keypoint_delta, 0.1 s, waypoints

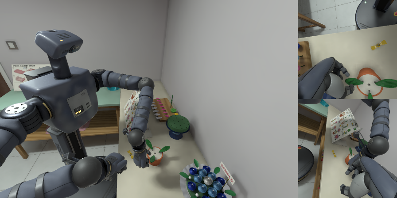R -119 550 296, 0 100 1, 38 0 92, 17, tips 15 24 124, 16 69 125, 6 43 74, -10 40 66, -21 39 60. L 23 665 449, 59 67 46, 44 -74 51, 13, tips 15 -27 124, 15 -67 125, 6 -43 73, -10 -40 66, -22 -39 59. Base. Camera 802, 2 53 85, 100 -5 0

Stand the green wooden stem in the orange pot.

R501500499501500506498500497t500501500i500500500m500501499r500500500l501500499 L486485489501496502497502498t500500500i500501500m500500500r500500500l500500500 B500500501
